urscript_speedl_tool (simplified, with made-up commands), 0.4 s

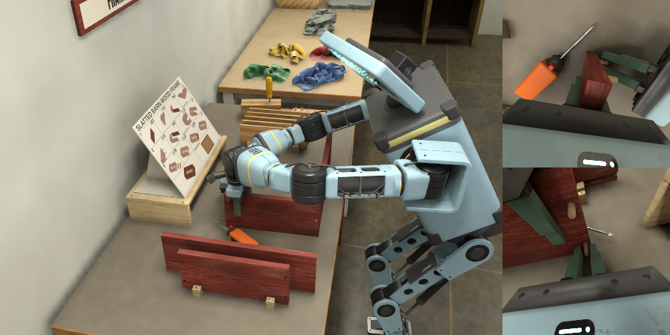R -108 1080 1376, -19 51 -84, -98 0 22, 15. L -79 1045 1337, 0 100 0, 22 0 98, 19. Base. Camera 1117, -2 55 84, 100 3 0

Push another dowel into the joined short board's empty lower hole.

right: speedl(in_tool([-0.006, 0.001, -0.015, 0.00, 0.00, 0.00]), a=5)
right: rq_move(220)
left: speedl(in_tool([0.000, 0.000, 0.000, 0.00, 0.00, 0.00]), a=5)
left: rq_move(254)
set_base([0.000, 0.000, 0.000])
